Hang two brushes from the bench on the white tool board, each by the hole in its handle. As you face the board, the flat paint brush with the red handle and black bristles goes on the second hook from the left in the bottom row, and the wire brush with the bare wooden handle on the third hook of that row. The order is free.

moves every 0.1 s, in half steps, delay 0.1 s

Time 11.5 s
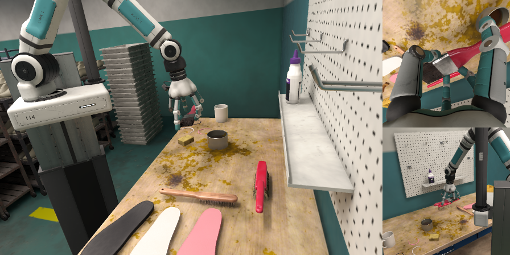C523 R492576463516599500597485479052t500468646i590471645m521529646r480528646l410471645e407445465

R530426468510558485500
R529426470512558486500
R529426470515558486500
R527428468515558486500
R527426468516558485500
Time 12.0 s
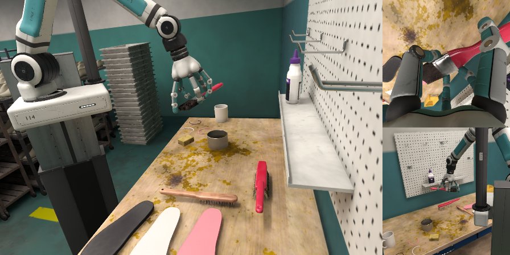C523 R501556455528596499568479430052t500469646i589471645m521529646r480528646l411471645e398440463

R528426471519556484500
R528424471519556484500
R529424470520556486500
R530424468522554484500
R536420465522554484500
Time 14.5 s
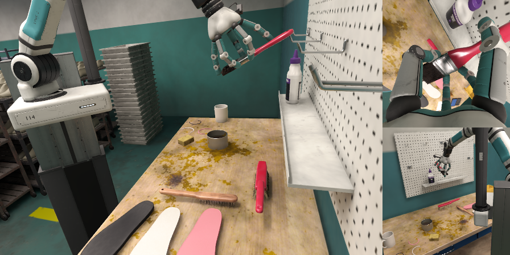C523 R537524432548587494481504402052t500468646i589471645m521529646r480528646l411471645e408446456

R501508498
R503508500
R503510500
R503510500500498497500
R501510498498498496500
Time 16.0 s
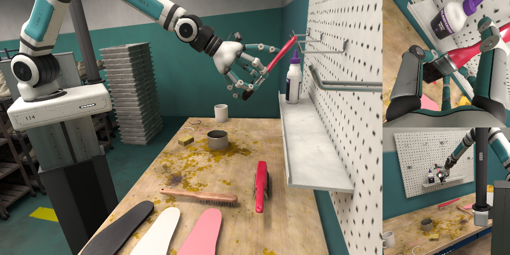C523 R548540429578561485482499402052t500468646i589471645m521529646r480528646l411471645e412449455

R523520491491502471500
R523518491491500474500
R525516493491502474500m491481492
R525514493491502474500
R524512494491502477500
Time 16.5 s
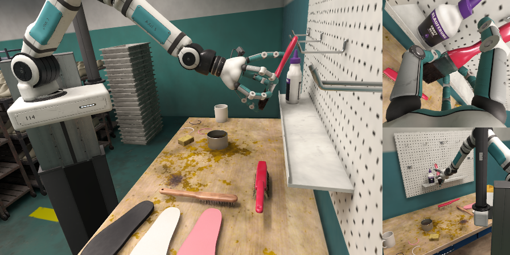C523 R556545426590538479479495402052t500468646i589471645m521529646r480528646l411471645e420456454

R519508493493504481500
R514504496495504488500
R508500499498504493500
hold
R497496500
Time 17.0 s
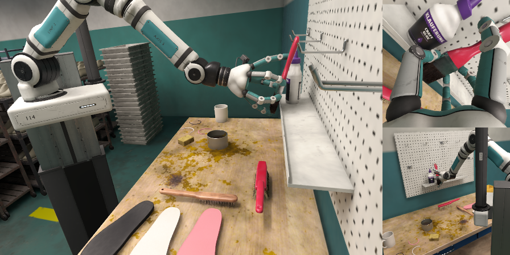C523 R561547425593525475476494403052t500468646i589471645m521529646r480528646l411471645e426463454

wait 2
Rt500517492m493485494r507486494
Rt500506498m498495499r503495499
Rt500499500m500501500r500501500
Rr500501500
Rm500501500r500501500
Rt500500499m501500500r499500500
Rt500498500m502502500r498502500
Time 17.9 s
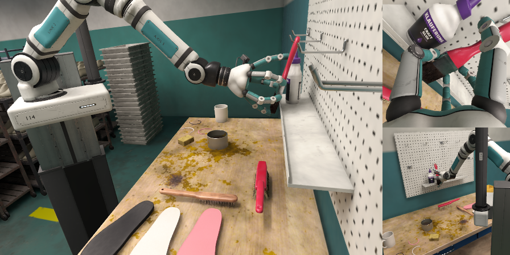C523 R561547424593525475476494403056t500466647i589471645m521531646r479530646l411471645e426463454

Rt500491500i508498496m505506500r496506500l492498496
Rt500491500i513496492m505506500r496506500l487496492
Ri513496492m503503500r497504500l487496492
Rt500498500i512496492r499501500l488496492
Ri509497494m499499500l491497494
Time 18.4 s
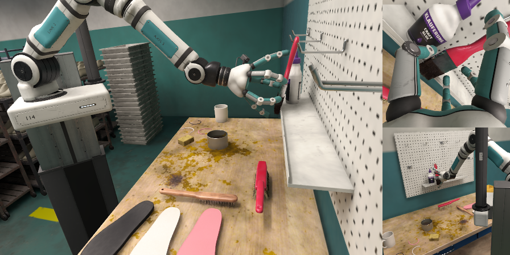C523 R561547424593525475476494403072t500457646i600468639m526536646r475535647l400468639e426463454

Ri507497494l493497494
Ri506498495l494498495
hold
hold
R489494504
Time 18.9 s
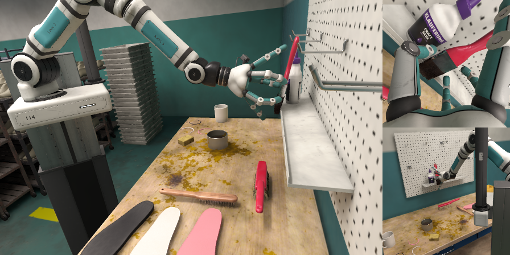C523 R561547424593525475476494403071t500456646i613463629m525535646r475536647l388463629e426463454

R476492506
R458490512
R439490516499498502500
R419494520499498504500
R404504520502496510500
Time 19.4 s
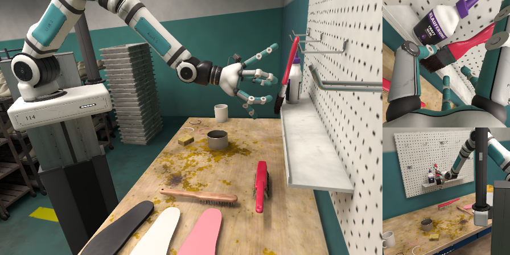C523 R553546427593526475476493403071t500456646i613463629m525535646r475536647l387463629e422458455

R396520513506494526500
R395534502512494542500
R404548486512498553500
R414558471511502557500
R426564457510506559500
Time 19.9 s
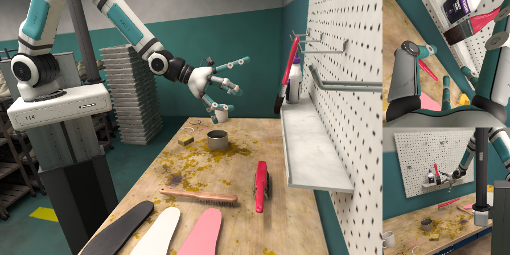C523 R526554429583552481482494402071t500456646i613463629m525535646r475535647l387463629e407445455

R435568449511508560500
R445574447514510560500
R451578444516510558500
R459584446517508557500
R467592456518506555500
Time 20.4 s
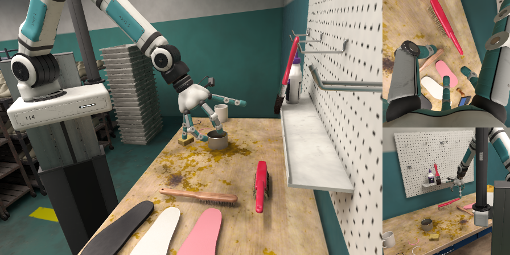C523 R509575416542590486478495403071t500456646i613463629m525535646r475535647l387463629e411449448

R473602466518504550500
R481606476514502541500
R488602487509502526500
R491594495505500512500
R494576500
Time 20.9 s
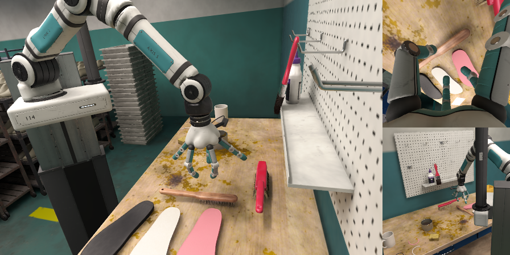C523 R502603407502600499475500403071t500456646i613463629m525535646r475535647l387463629e429473437

R496558502
R496538502498500499500
R497522500
R500508500
hold
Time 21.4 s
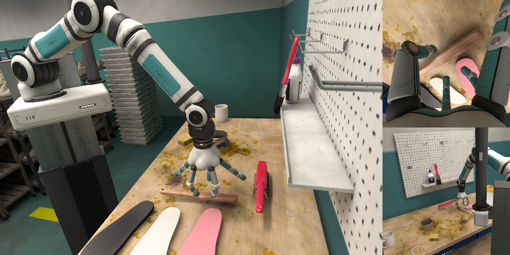C523 R501618407500600500476500403071t500456646i613463629m525535646r475535647l387463629e433483435

R496498502
hold
hold
hold
R497500500t500503500m498497500r502497500
R497504500t500505500m498496500r503496500
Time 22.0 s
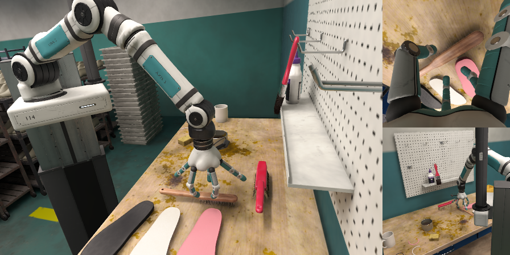C523 R501618407500600500476500403071t500457646i613463629m525535646r475535647l387463629e434483435

R496508502m498496500r503496500
R496508502t500505500m497496500r503496500
R497508503t500504500m497497500r502496500
R499508502t500503499r501498499
R497510500t500510497i498501502m495493498r505492498l502501502
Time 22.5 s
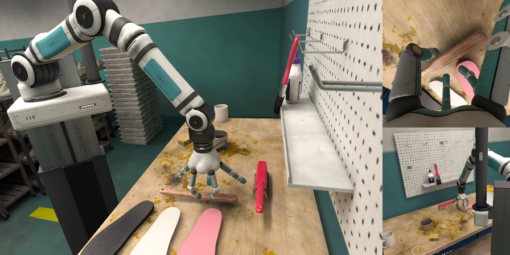C523 R501621407500600500476500403056t500464646i613463629m521530646r479529646l387463629e434485435

R497510500t500499500i500500499m501500500r500500501l500500499
R497508500t500504499i499500501m497496499r503496499l501500501
R499506502t500496502i501500499m501502501r499502501l499500499
R497508500i501500499l499500499
R496508502
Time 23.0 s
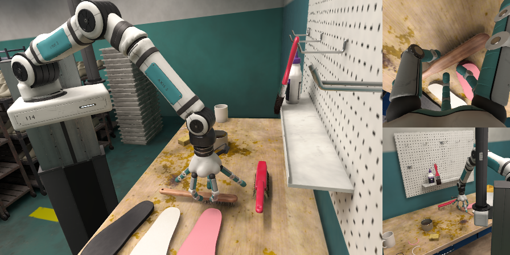C523 R501624407500600500476500403050t500467646i612464630m519527646r481526646l388464630e435487434

R496508502i502499498l498499497
R496510502r499501500
R497508500l496499496
hold
Ri501500499
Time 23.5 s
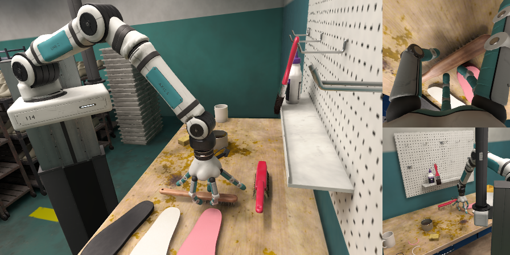C523 R501627407500600500476500403053t500465647i612463630m520528646r479528647l390464632e436490434

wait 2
Rt500504500m498497500r502497500l497499497
Rt500505500m498496500r503496500
Rt500505500m497496500r503496500
Rt500505500m497496500r503496500
Rt500505500m497496500r503496500
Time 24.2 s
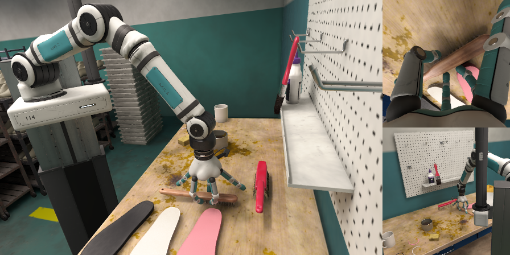C523 R501627407500600500476500403044t500470647i611464631m518524646r482525647l390465632e436490434

Rt500505500m497496500r503496500
Rt500505500m497496500r503496500
Rt500505500m497496500r503496500
Rt500501500m497496500r503496500
Rt500505498m498497498r503497498
Rt500514493i499500501m493490494r507491494l500499500
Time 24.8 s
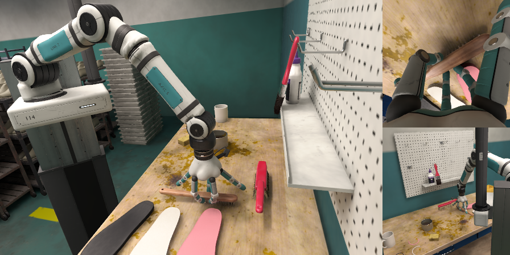C523 R501627407500600500476500403032t500476648i611464631m514519647r486519647l390465632e436490434

Rt500522487i496501504m489485490r511485490l503501502
Rt500524486i493502506m488483489r511483489l505502504
Rt500523486i493502506l506502505
Ri493502505m489482489l506502505
Ri495502504m490482489r510482489l506502505
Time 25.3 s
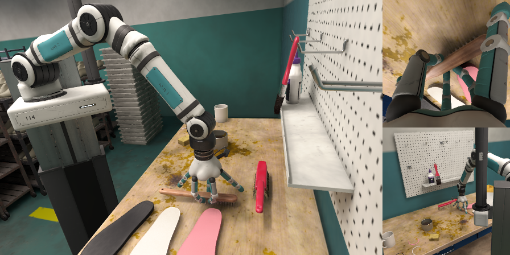C523 R501627407500600500476500403028t500479646i605466637m512519646r488519646l395466636e436490434

Rl504501503
R499490502i496501502
R499482502i498500501
R496464502i499500501
R496444502i496501502
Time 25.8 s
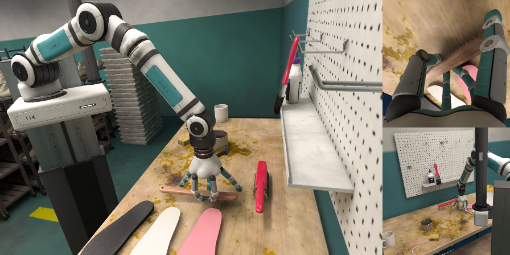C523 R501625407500600500476500403028t500479646i599468641m512519646r488519646l400467640e435489434

R500420497i497501502r509482489
R498400496500498500500
R498390493498484499500i498501501m491482489
R499394492497462495500i499501501
R499406492495448493500
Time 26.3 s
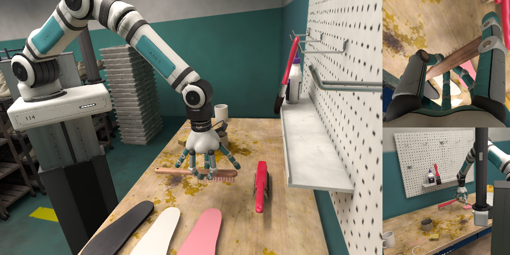C523 R502601406502600499485499401028t500479646i595469643m512519646r487518646l400467640e429474436

R499424492494442492500
R498438493492440493500i501499499m491481489
R498444493491440492500i502499498
R498446493490440494500
R498446493488440495500i499501500m492481489
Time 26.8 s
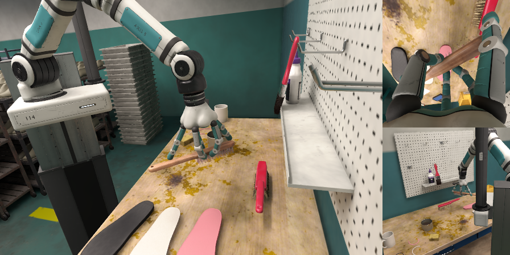C523 R502582404511599495539491408028t500479646i596469642m512518646r488518646l400467640e420461439

R498444493487442494500i496501502
R498444493487442494500i495502503r508482489
R498444490485442495500
R498446490484442497500
R498446490481442497500
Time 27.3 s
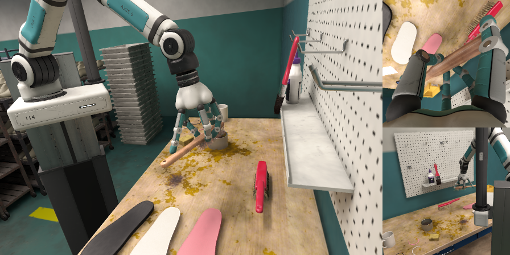C523 R503568401519598491580479444028t500478646i592470644m513518646r488518646l400467640e412452442

R497446492481442497500
R495446493480442499500
R497444492477442499500
R497444492477444499500
R497446492476444500500i499500500r507481490
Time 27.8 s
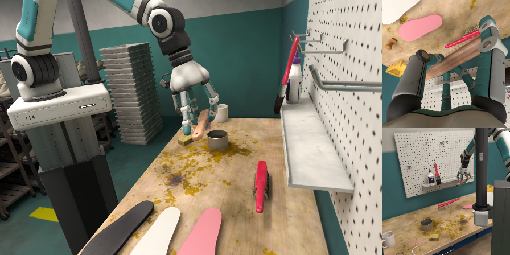C523 R503553398528595485596472500028t500478646i591471645m513518646r488518646l400467640e404446445

R497446492475444502500
R498446493475444502500
R498446493473446503500i499500500m492481489
R497446492473446503500
R499440492470446504500
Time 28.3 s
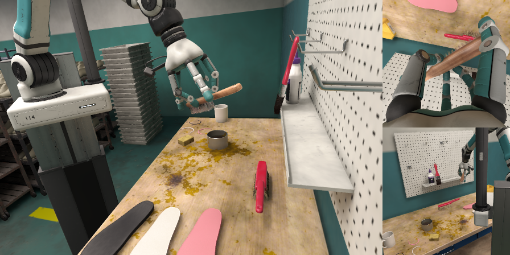C523 R503539396535591479582481554028t500478646i590471645m513518646r487518646l400467640e397441448

R501436490470446504500
R512430486473452503500
R528422477478462504500
R541440474485474503500
R547480480492488501500
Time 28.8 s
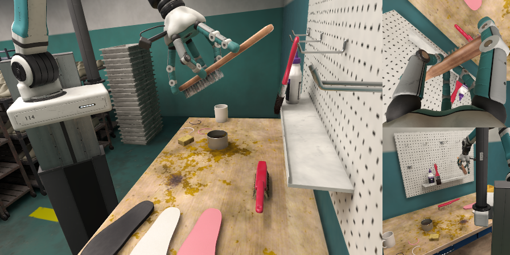C523 R508521391542587475551500586028t500478646i589471645m513518646r487518646l400467640e393439449

R539506486497496500500
R522514493m493480489r506481490
R508508497
R499502502
hold
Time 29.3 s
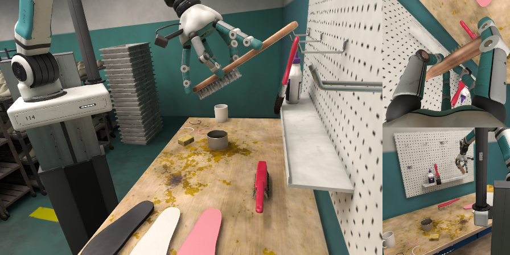C523 R516523387542587475548502588028t500478646i589471645m513518646r487518646l400467640e400443446

hold
hold
R501506498
R504512498
R505516497
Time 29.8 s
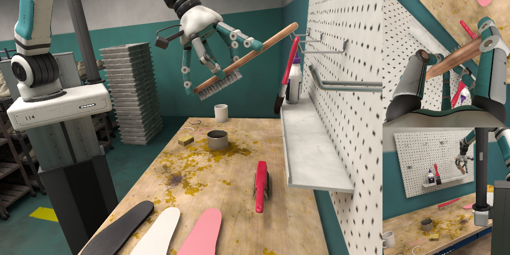C523 R517524387542587474548502587028t500478646i589471645m513518646r487518646l400467640e400443446

R505516497
R504512498
R503508500
R502510501
R500510500
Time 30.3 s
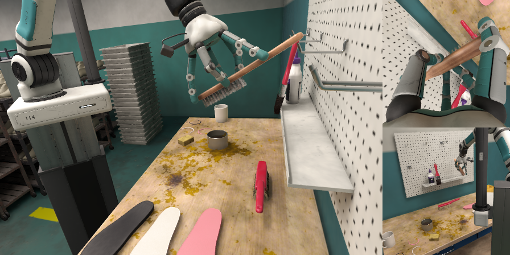C523 R519528387542587474548502587028t500478646i589471645m513518646r487518646l400467640e403445444

R501510498
R501508498
R503508500
R503510500500500497500
R504514498498500493500
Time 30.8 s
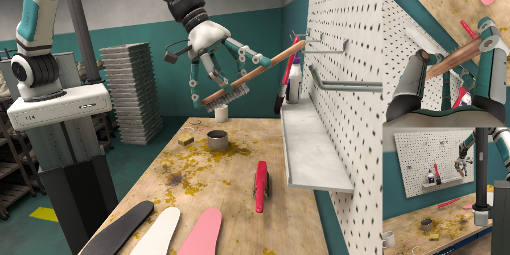C523 R521532386542587474548502587028t500478646i589471645m513518646r487518646l400467640e405447444

R505518497496500489500
R510524498494500482500m494480489r505481490
R515528497493500475500
R520530496491500471500
R522532493491500471500
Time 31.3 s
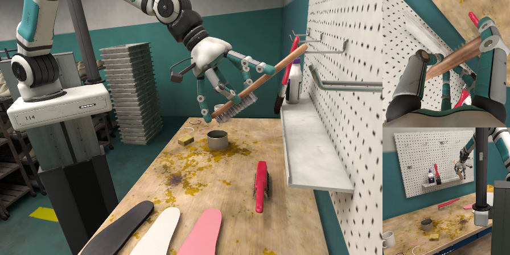C523 R525539385555578470549499587028t500478646i589471645m513518646r487518646l400467640e406447443

R523530491491500471500
R525528490491498471500
R522526484487496473500
R518524476481492476500
R516522469479492479500
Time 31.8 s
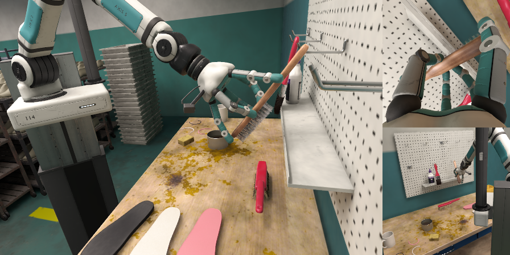C523 R533547381574558465546496589028t500478646i589471645m513518646r487518646l400467640e410451440

R516518469479492482500
R516514472482492481500
R515512479484494481500
R512508486491498487500
R508502494494500492500
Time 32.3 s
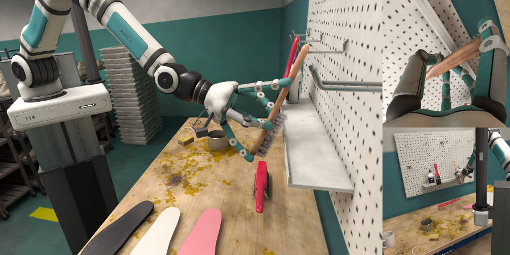C523 R539552374584538462539504592028t500478646i589471645m513518646r487518646l400467640e417460434

hold
R499498502500500497500
hold
hold
Rt500518490m496485493r503486493
Rt500506497m499495498r501495498
